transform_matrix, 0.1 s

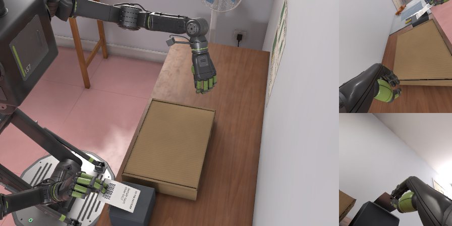R 404 -268 104, 100 0 -8, 8 -1 100, 0, tips 15 41 124, 24 52 126, 6 51 126, -10 43 56, -22 42 51. L 600 207 134, -2 5 -100, -50 87 6, 10, tips 16 -34 124, 21 -59 126, 4 -59 126, -13 -60 122, -28 -62 109. Base. Camera 734 -757 1041, -17 66 -73, 97 25 0
right matrix: -0.001 0.079 0.997 0.404 1.000 -0.006 0.001 -0.268 0.006 0.997 -0.079 0.104; gripper: 0.000; thumb: 0.015 0.041 0.124; index: 0.024 0.052 0.126; middle: 0.006 0.051 0.126; ring: -0.010 0.043 0.056; little: -0.022 0.042 0.051
left matrix: -0.868 -0.496 -0.025 0.600 -0.497 0.866 0.051 0.207 -0.004 0.057 -0.998 0.134; gripper: 0.010; thumb: 0.016 -0.034 0.124; index: 0.021 -0.059 0.126; middle: 0.004 -0.059 0.126; ring: -0.013 -0.060 0.122; little: -0.028 -0.062 0.109
base: 0.000 0.000 0.000

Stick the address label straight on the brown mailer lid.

right matrix: -0.001 0.088 0.996 0.405 1.000 -0.004 0.001 -0.268 0.004 0.996 -0.088 0.112; thumb: 0.016 0.053 0.120; index: 0.022 0.045 0.123; middle: 0.005 0.044 0.122; ring: -0.011 0.043 0.056; little: -0.021 0.041 0.051
left thumb: 0.015 -0.034 0.124; index: 0.021 -0.060 0.126
